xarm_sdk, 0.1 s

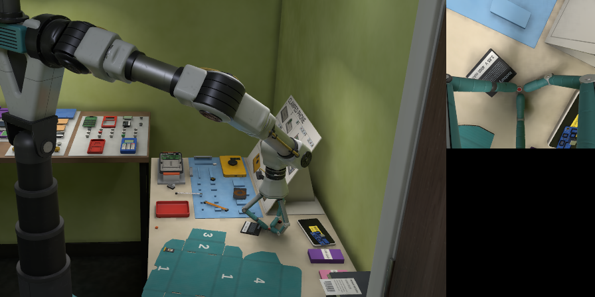R 375 -598 779, 0 0 -100, 56 -83 0, 13, tips 0 -13 165, 11 6 165, -11 6 165. Base. Camera -912 -1261 1677, 77 50 -39, 56 -82 4
arm.set_servo_cartesian([375.1, -598.3, 779.3, -180.0, -0.3, 34.0])
arm.set_gripper_position(62)
arm.move_thumb(0.0, -13.3, 165.1)
arm.move_index(11.1, 6.4, 164.9)
arm.move_middle(-10.8, 6.1, 165.1)
base.move(0.0, 0.0, 0.0)

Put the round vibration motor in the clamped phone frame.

arm.set_servo_cartesian([375.3, -598.9, 777.6, -180.0, -0.3, 34.0])
arm.set_gripper_position(82)
arm.move_thumb(0.0, -15.3, 167.1)
arm.move_index(13.1, 7.4, 166.9)
arm.move_middle(-13.8, 8.1, 167.1)
base.move(0.1, -0.1, 0.0)
